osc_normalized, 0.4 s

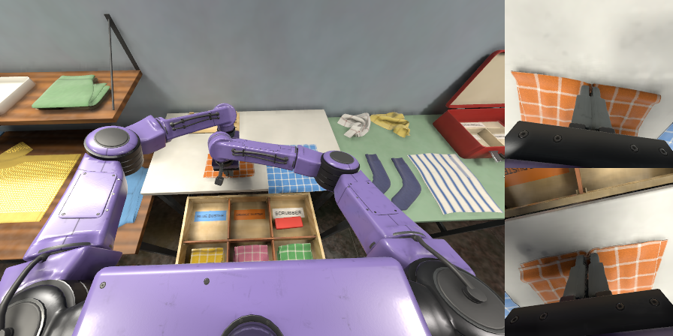R 481 85 134, 13 0 -99, -1 100 0, 8. L 569 84 134, -13 0 -99, 1 -100 0, 3. Base. Camera 118 -2 750, 53 -2 -85, -3 -100 0

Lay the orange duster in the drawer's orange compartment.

[0.004, 0.001, 0.211, 0.000, 0.000, 0.000, 0.87, 0.001, -0.001, 0.212, 0.000, 0.000, 0.000, 1.00, 0.000, 0.000, 0.000]
